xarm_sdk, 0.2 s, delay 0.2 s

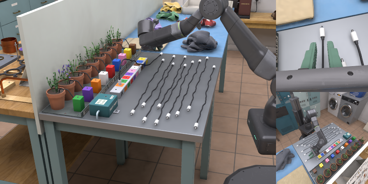R 604 -438 60, -22 -71 -67, -95 32 -3, 20. Base. Camera 535 1300 640, 9 -90 -43, -100 -9 -3
arm.set_servo_cartesian([604.5, -438.4, 60.1, -177.5, -47.9, -110.3])
arm.set_gripper_position(152)
base.move(0.0, 0.0, 0.0)

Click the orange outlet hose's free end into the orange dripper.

arm.set_servo_cartesian([600.4, -452.6, 48.0, -179.7, -49.9, -107.2])
